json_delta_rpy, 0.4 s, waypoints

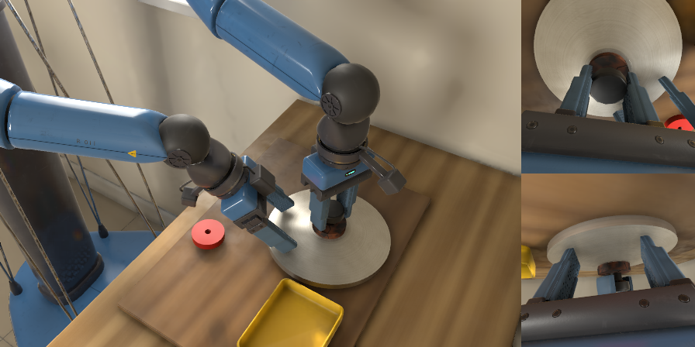R 520 27 43, 57 31 -76, -48 88 0, 76. L 584 61 67, 0 0 -100, -48 -88 0, 40. Base. Camera 726 -430 627, -35 64 -69, 88 48 0

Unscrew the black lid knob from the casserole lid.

{"right": {"position": {"x": 0.1, "y": -0.1, "z": -6.2}, "rotation": {"roll": -0.3, "pitch": 0.6, "yaw": 0.0}}, "left": {"position": {"x": 2.1, "y": 0.6, "z": -1.1}, "rotation": {"roll": 0.0, "pitch": 0.0, "yaw": -0.4}, "grip": 0.58}, "base": {"forward": 0.2, "left": 0.1, "turn_left": 0.0}}
